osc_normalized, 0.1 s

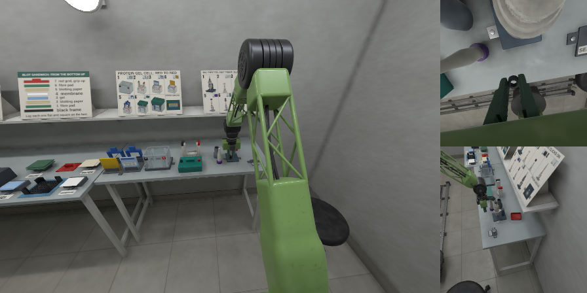R 819 31 869, 0 0 -100, 4 -100 0, 19. Base. Camera 30 185 1447, 85 -9 -52, -11 -99 0

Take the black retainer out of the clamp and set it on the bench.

[0.002, 0.001, -0.101, 0.000, 0.000, 0.000, 0.72, 0.000, 0.000, 0.000]
